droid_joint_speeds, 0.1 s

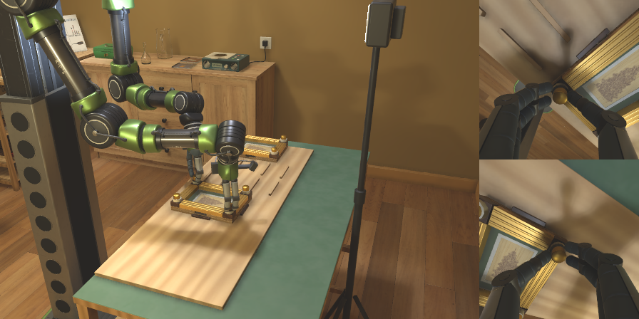R joints -6 18 76 35 -105 74, 547 -121 889, 3 -6 -100, 46 -88 6, 19, tips 0 -20 145, 12 16 146, -12 17 147. L joints -28 -10 108 18 -67 149, 390 29 889, -5 5 -100, 56 -83 -7, 21, tips 0 20 146, 12 -18 146, -12 -18 147. Torso joints 741. Camera 888 -1212 1572, -25 87 -43, 96 27 -1

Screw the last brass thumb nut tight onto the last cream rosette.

[0.05, -0.11, 0.16, 0.19, 0.27, 0.51, 0.88, 0.000, 0.000, 0.000, 0.000, 0.000, 0.000, 0.000, 0.000, 0.000, 0.10, 0.04, -0.03, 0.45, -0.15, -0.74, 0.88, 0.000, 0.000, 0.000, 0.000, -0.013, -0.005, 0.000, -0.012, -0.005, 0.000]
